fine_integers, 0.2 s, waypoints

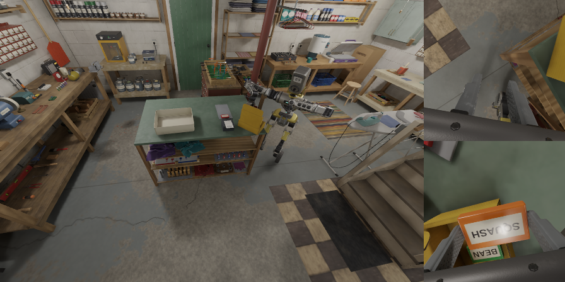R 404 -335 982, 9 -10 -99, -99 6 -10, 89. L 382 38 1003, 26 0 -97, -1 -100 0, 36. Base. Camera 1769 155 1925, -57 -40 -72, -60 80 3
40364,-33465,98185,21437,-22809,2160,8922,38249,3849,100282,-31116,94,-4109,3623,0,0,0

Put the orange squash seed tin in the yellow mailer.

41782,-29372,98296,22012,-22420,410,8300,38253,3861,100289,-31128,92,-4109,3623,5,-3,2
